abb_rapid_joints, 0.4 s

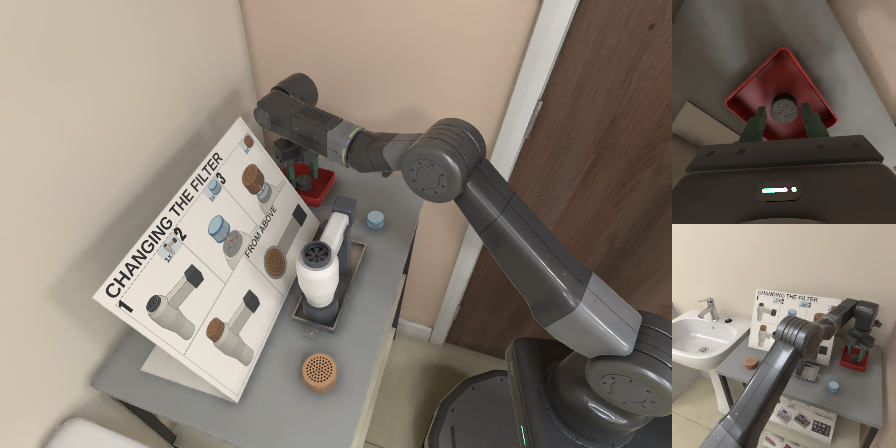R joints 31 66 23 0 90 -160, 658 -436 875, 0 0 -100, -78 -63 0, 51. Torso joints 350. Base. Camera 488 311 1558, 8 -66 -75, -99 -10 -2
MoveAbsJ [31.1,66.4,23.3,0.2,90.1,-160.0], vmax, fine, tool0;
g_MoveTo 50.8;
Set_torso [350.1];
Set_base [0.0,0.0,0.0];

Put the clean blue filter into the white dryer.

MoveAbsJ [31.1,58.0,29.9,0.2,92.1,-154.9], vmax, fine, tool0;
g_MoveTo 58.7;
